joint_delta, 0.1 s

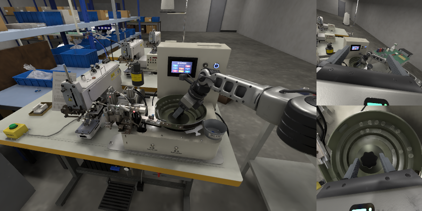R joints 86 3 -96 34 -70 60 -37, 647 0 888, 21 42 -88, 89 -45 0, 58. L joints 74 53 6 134 -93 89 40, 331 208 1326, 81 -58 -7, -57 -81 10, 110. Torso joints 369. Camera 128 14 1261, 82 13 -56, 16 -99 0

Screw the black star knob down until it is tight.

R493473519435517533413462
